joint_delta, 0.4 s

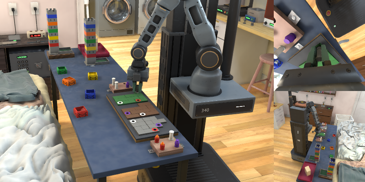R joints 113 18 136 0 25 -88, -61 -286 41, 0 0 -100, 42 91 -1, 15. Torso joints 358. Base. Camera 1347 -699 707, -87 25 -42, 26 96 3

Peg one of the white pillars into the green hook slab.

R500498501501501500515 B500500500
